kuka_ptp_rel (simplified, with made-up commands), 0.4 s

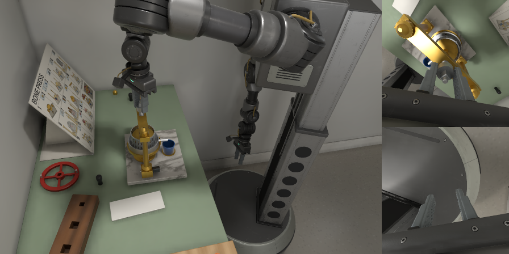R joints 5 7 -117 25 6 -5 -93, 83 -173 397, 3 23 -97, 47 -86 -19, 40. L joints 113 31 -126 115 -61 8 -134, 481 243 1007, 0 0 -100, 82 -57 0, 29. Torso joints 798. Base. Camera 219 936 1572, 10 -74 -66, -98 -18 6

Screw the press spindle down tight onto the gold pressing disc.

R: PTP_REL {A1 0.04, A2 0.09, A3 -0.01, A4 0.23, A5 0.00, A6 -0.14, A7 -0.01}
L: PTP_REL {A1 0.06, A2 0.06, A3 -0.23, A4 0.09, A5 0.19, A6 -0.08, A7 -13.99}
L: GRIP(0.0)
